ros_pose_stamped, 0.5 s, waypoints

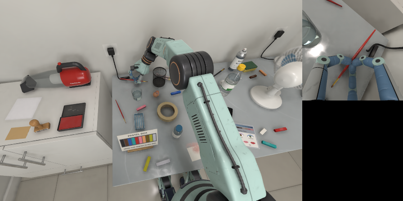R 625 204 30, -6 53 -85, 99 10 -1, 1, tips 0 -11 132, 4 5 133, -7 4 132. Base. Head -10 56. Camera 53 198 635, 55 -10 -83, -18 -98 0
pose: {position: {x: 0.6248, y: 0.2042, z: 0.0305}, orientation: {x: -0.645, y: -0.712, z: -0.183, w: 0.208}}
gripper: {position: 0.0010}
thumb: {thumb_x: 0.0000, thumb_y: -0.0114, thumb_z: 0.1323}
index: {index_x: 0.0040, index_y: 0.0050, index_z: 0.1325}
middle: {middle_x: -0.0068, middle_y: 0.0036, middle_z: 0.1321}
base: {forward: 0.0000, left: 0.0000, turn_left: 0.000}
head: {pan: -0.176, tilt: 0.978}

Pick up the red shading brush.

pose: {position: {x: 0.6127, y: 0.2002, z: 0.1467}, orientation: {x: -0.645, y: -0.712, z: -0.184, w: 0.208}}
gripper: {position: 0.0003}
thumb: {thumb_x: 0.0000, thumb_y: 0.0014, thumb_z: 0.1233}
index: {index_x: -0.0105, index_y: -0.0061, index_z: 0.1174}
middle: {middle_x: 0.0093, middle_y: -0.0056, middle_z: 0.1177}
base: {forward: 0.0000, left: -0.0001, turn_left: 0.000}
